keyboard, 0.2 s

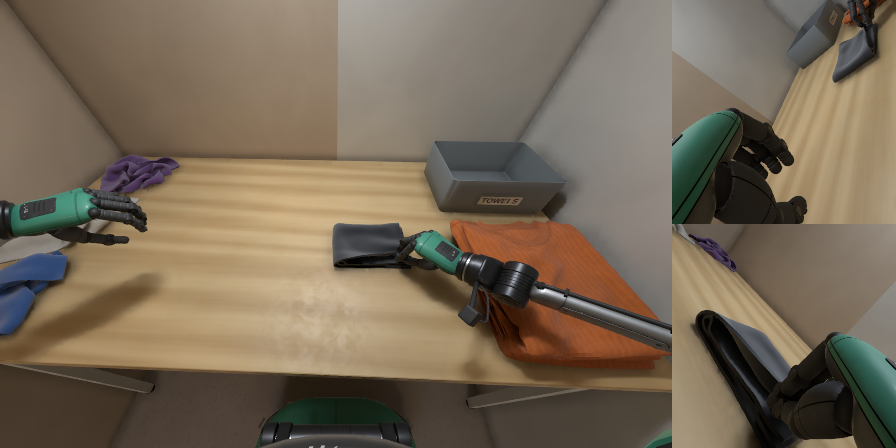R 163 462 315, -39 83 39, -59 -55 59, 0, tips 14 45 123, 21 49 125, 3 52 126, -13 48 122, -28 50 109. L -413 342 294, 27 89 36, -81 42 -41, 31, tips 15 -24 124, 21 -69 125, 4 -69 125, -13 -70 122, -28 -72 109. Base. Head 0 40. Camera 496, 0 73 68, 100 0 0

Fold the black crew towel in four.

R> d3 r1 s2 z10 thumb -5 -48 17 index 2 31 7 middle 0 21 5 ring -1 14 -1 little 1 18 0
